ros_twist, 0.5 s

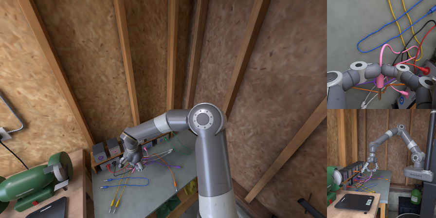R 483 282 166, 4 4 -100, 64 77 6, 0, tips 0 -13 158, 30 104 173, 0 8 161, -30 103 174. Base. Camera 30 146 847, 86 -9 -50, -11 -99 0

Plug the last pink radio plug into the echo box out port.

twist: {linear: {x: 0.063, y: 0.136, z: 0.001}, angular: {x: -0.03, y: 0.04, z: 1.23}}
gripper: {position: 0.000}
thumb: {thumb_x: 0.000, thumb_y: 0.000, thumb_z: 0.000}
index: {index_x: 0.000, index_y: -0.004, index_z: 0.002}
middle: {middle_x: 0.000, middle_y: 0.000, middle_z: 0.000}
ring: {ring_x: 0.000, ring_y: 0.000, ring_z: 0.000}
cmd_vel: {linear: {x: 0.000, y: 0.000}, angular: {z: 0.000}}
